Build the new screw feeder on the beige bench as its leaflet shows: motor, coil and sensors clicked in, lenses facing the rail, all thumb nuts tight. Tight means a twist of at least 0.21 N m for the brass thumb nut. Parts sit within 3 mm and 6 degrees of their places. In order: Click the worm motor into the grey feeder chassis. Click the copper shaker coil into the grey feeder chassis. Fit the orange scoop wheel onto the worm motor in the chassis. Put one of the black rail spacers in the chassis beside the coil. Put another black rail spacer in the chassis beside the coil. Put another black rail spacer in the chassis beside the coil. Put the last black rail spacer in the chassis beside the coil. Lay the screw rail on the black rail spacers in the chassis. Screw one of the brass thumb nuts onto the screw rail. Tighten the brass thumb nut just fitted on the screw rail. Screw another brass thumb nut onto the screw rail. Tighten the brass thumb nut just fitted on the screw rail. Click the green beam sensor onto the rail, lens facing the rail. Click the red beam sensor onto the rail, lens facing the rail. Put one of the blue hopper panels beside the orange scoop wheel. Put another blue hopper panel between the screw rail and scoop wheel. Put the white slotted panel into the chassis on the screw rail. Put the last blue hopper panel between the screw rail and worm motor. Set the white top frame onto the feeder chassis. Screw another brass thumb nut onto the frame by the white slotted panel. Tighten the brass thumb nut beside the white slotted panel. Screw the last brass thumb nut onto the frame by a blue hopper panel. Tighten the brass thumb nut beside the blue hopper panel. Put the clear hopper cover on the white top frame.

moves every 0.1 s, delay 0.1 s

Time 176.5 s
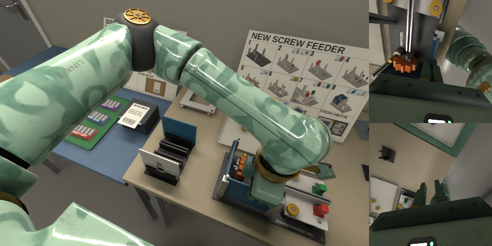C550 R638585259500600500524500403022e631537188 L542612290500600500459499409003e483538328

hold
hold
hold
L499500501500500500511
hold
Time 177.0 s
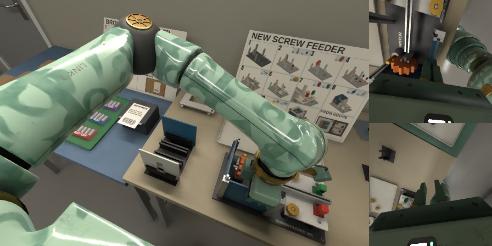C550 R638585259500600500524500403022e631537188 L542613290500600500459499409003e483538328

hold
hold
L500495499
L500485499
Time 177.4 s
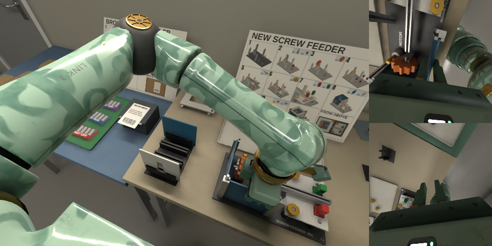C550 R638585259500600500524500403022e631537187 L542613290500600500459499409014e483538328

L498471500
L495459501
L486454505500500500503
L473456510
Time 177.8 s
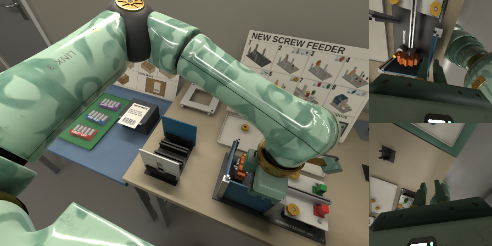C550 R638585259500600500524500403022e631537187 L540600290500600500459500409014e480527329

L460469515
L450488519
L445504521499500501503
L444514522e439515512
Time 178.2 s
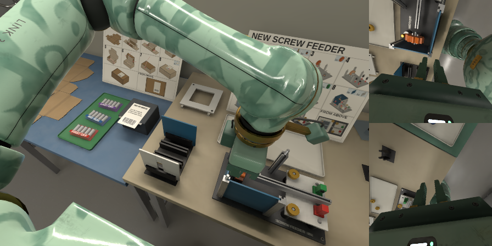C550 R638585259500600500524500403022e631537188 L526590296500600500459500409017e465521333

L444518522e439520507
L444520521e439521501
L446519520
L449518519
